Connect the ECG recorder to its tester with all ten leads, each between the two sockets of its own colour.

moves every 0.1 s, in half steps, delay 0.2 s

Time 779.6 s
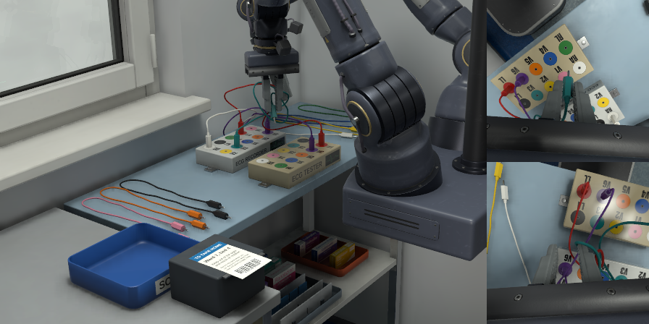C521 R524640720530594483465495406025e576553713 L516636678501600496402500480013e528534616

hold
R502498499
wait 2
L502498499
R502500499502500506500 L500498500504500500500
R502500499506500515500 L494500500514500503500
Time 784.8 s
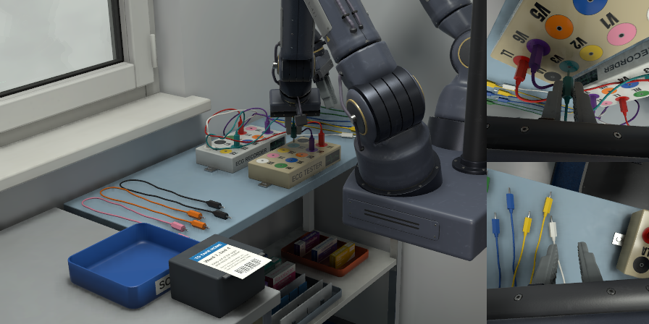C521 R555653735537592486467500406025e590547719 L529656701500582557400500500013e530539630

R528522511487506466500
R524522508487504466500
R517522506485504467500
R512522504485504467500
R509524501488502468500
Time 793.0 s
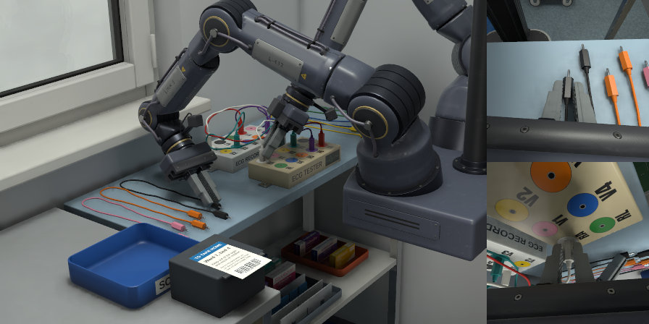C521 R510662679446582484527499404013e577544697 L484673639550567446427500432013e496578635

R503504501501502497500
hold
R501498497500500500500 L502498499500500500500
R503496497
hold
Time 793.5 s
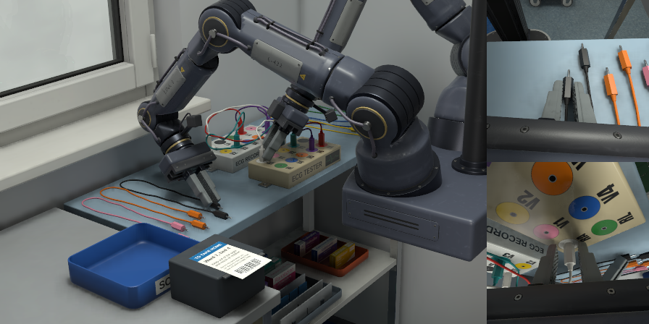C521 R510663679446583485526500403025e576544696 L483673639551567446427500432013e496578635

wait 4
L504498500
hold
hold
hold
R509468501501500497500 L503468501504500505500
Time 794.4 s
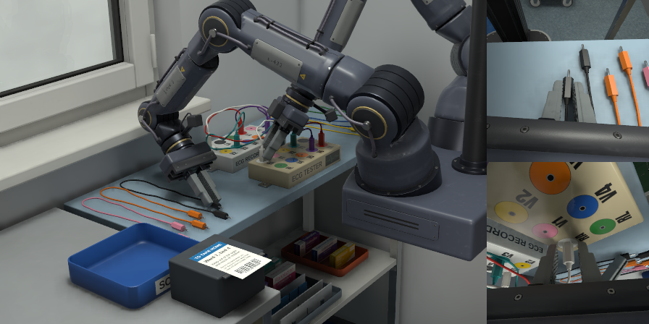C521 R510663679446583485526499403025e576544696 L484673639551567446427500432013e496577635

R515436505503500490500 L503434501510500509500
R523420510506504481500 L505416507519502516500
R527422515508506471500 L503418514523502521500
R533430520508510465500 L503422525527504526500
R539444524506514466500 L502434533529506525500
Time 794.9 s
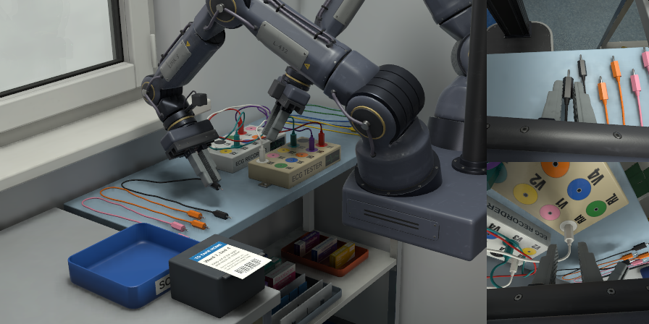C521 R514647681457590489524500403025e590536700 L484657641542579454426500432013e503559627

R544458531504518466500 L503444548528508524500
R548468537505520468500 L503452559528508524500
R553476544503520469500 L504460571528510524500
R556482547501522470500 L504466578529510521500
R560490552501524470500 L502470589530510523500
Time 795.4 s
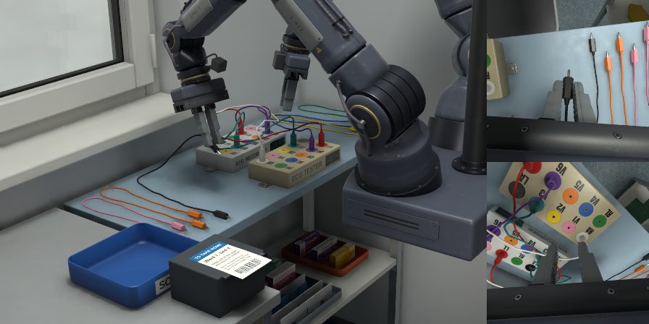C521 R526636690485599498507499400025e598533701 L484643655519595476421500438013e515543618

R563492553501524470500 L501474594530510523500
R566496556499524470500 L503480599531512520500
R567500558498524471500 L504484601531512520500
R566504561496526472500 L503490597531512520500
R566506561493526471500 L502494595533512520500
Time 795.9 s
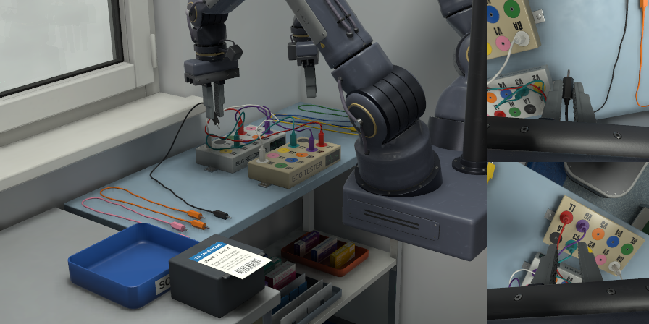C521 R543635705513599498485500401025e601533704 L485637680498600502416500446013e520540619

R564508557492524473500 L502500585534510517500
R564512557492524473500 L504506578534510517500
R562514556491524471500 L503512565535510519500
R559518555489524472500 L502520557535508519500
R552520547488522475500 L501530542534506517500
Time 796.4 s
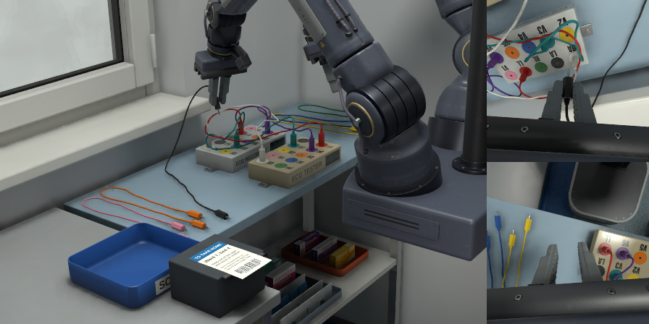C521 R558637720534593486464499407025e600536710 L485637702485594531411500454013e521540622

R549524544486522473500 L502540529534504515500
R545532541485520471500 L504552516531504514500
R539538535483518472500 L503558507526502512500
R529544525481516473500 L503556501515500507500
R523552521480514471500 L502548499508500503500
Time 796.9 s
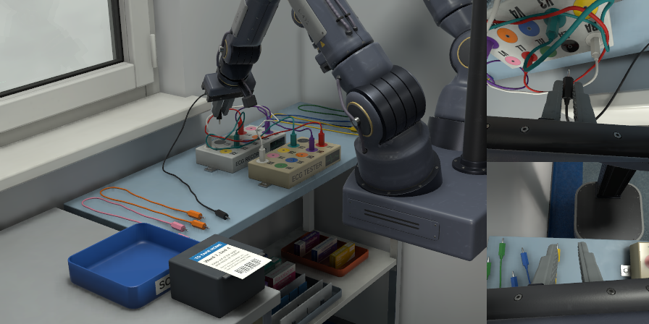C521 R572646733553577464444499417025e591549723 L485650711474576559409500459013e522544631

R516564513480510471500 L502528499
R508568505482506475500
R506564500488502485500 L501498497
R504550499
R501526497 L501498497
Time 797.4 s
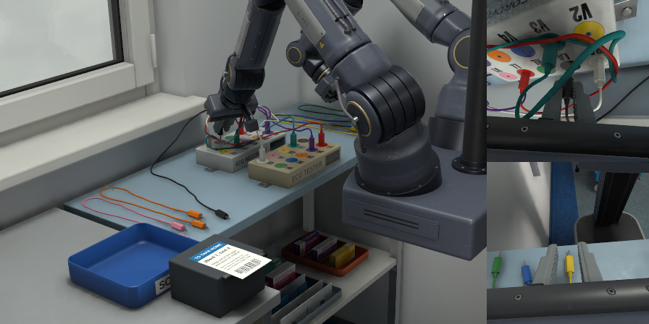C521 R576662737565555448437500422025e579572733 L486657711473574561409500459013e522548636

R499508498
hold
hold
R502508499 L499502498
R502520499503500501500 L499504498
R502524499 L499508498
